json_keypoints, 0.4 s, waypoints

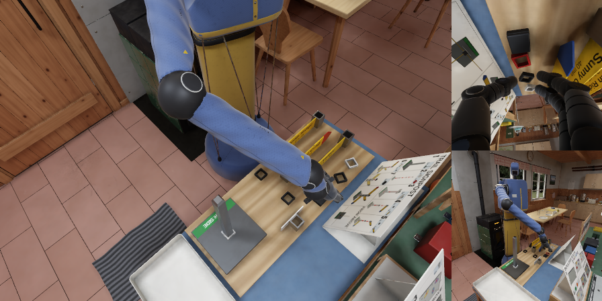R 781 145 861, -27 51 -82, -95 -28 13, 35, tips 0 -30 177, 15 28 178, -15 28 178. Base. Camera 1137 -293 1922, -52 8 -85, 30 95 -10
{"arm": {"points": [813.0, 84.1, 959.2, 807.2, 152.8, 857.2, 754.8, 137.1, 864.5], "thumb": [0.0, -29.7, 176.5], "index": [15.2, 28.2, 178.1], "middle": [-15.2, 27.6, 178.1]}, "base": [0.0, 0.0, 0.000]}

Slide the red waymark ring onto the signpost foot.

{"arm": {"points": [815.0, 98.7, 938.1, 812.0, 168.8, 834.7, 747.2, 145.4, 844.1], "thumb": [0.0, -37.6, 176.7], "index": [15.2, 36.0, 178.2], "middle": [-15.2, 35.6, 178.2]}, "base": [0.0, 0.0, 0.001]}
